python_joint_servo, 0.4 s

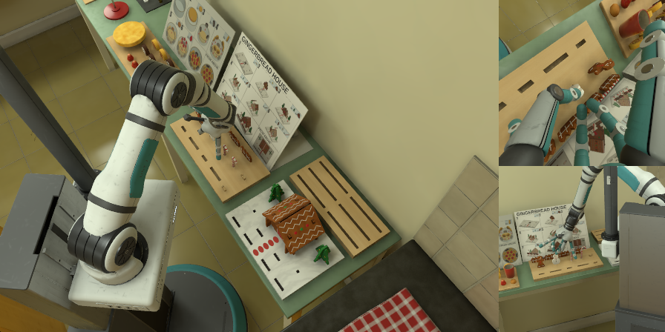R joints -68 53 101 74 28 -38, 172 584 101, -33 41 -85, 79 62 0, 16, tips 0 -16 146, 113 -36 129, 9 13 146, -9 13 147, -110 -36 132. Torso joints 865. Base. Camera 463 -302 1370, -9 50 -86, 99 9 -6
arm.servo_j([-1.186, 0.925, 1.771, 1.297, 0.496, -0.670])
arm.gripper.move(0.016)
arm.move_thumb(0.000, -0.016, 0.146)
arm.move_index(0.113, -0.036, 0.129)
arm.move_middle(0.009, 0.013, 0.146)
arm.move_ring(-0.009, 0.013, 0.147)
arm.move_little(-0.110, -0.036, 0.132)
torso.move(0.865)
base.move(0.000, 0.000, 0.000)

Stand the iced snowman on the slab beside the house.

arm.servo_j([-1.185, 0.969, 1.746, 1.326, 0.500, -0.702])
arm.gripper.move(0.014)
arm.move_thumb(0.000, -0.015, 0.146)
arm.move_index(0.113, -0.037, 0.129)
arm.move_ring(-0.008, 0.011, 0.146)
arm.move_little(-0.113, -0.037, 0.128)
